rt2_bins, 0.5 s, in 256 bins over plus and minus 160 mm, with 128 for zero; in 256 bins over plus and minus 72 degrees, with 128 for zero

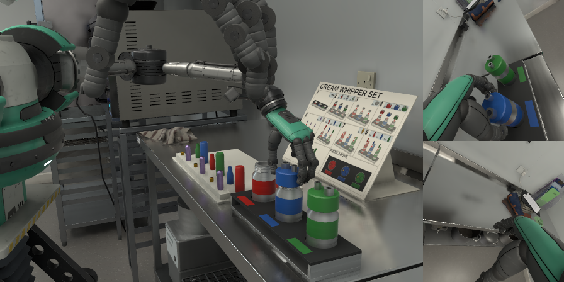R 339 -403 398, -1 0 -100, 98 -19 -1, 96, tips 15 -12 123, 21 106 124, 4 106 125, -13 107 122, -28 104 102. L 552 120 140, -1 1 -100, -60 80 1, 63, tips 15 -8 124, 24 -85 125, 7 -85 126, -10 -40 65, -22 -39 57. Base. Camera 351 -692 426, 5 97 -25, 100 -6 -3

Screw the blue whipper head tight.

0 128 128 128 128 128 128 0 128 128 128 128 128 128 128 128 128 128 128 128 128 128 128 128 127 128 129 128 216 90 128 128 128 128 128 128 128 128 128 128 128 128 129 128 130 128 128 128
